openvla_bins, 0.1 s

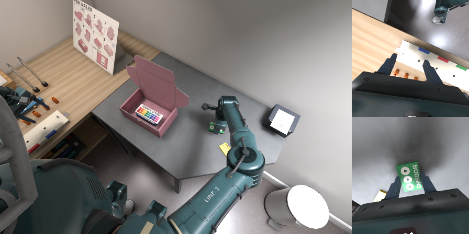R 205 51 848, 0 50 87, 22 -85 49, 49. L -600 -16 741, 14 42 90, -45 83 -32, 70. Base. Camera 1594, 0 -50 -87

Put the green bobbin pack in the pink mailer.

128 123 119 128 128 128 110 128 128 128 128 128 128 162 128 128 128
